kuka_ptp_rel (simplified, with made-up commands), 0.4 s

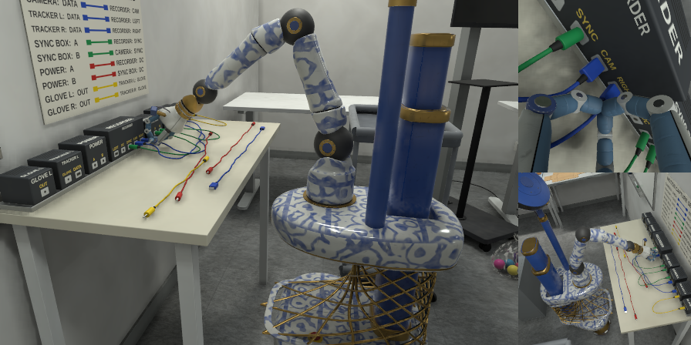R joints 18 16 16 116 4 -1 53, 645 -23 833, 77 1 -64, 31 -89 35, 1, tips 0 -11 132, 4 2 131, -8 5 133. Torso joints 301. Base. Camera 74 1070 1156, 18 -92 -35, -98 -19 1

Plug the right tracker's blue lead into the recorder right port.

PTP_REL {A1 -0.06, A2 0.04, A3 -0.06, A4 -0.03, A5 -0.01, A6 0.01, A7 0.01}
GRIP(20.3)
SET_thumb({thumb_x 0.0, thumb_y -19.2, thumb_z 5.3})
SET_index({index_x 22.2, index_y 12.6, index_z 6.1})
SET_middle({middle_x -21.1, middle_y 12.0, middle_z 6.8})
SET_base({forward -0.3, left 0.0, turn_left -0.01})
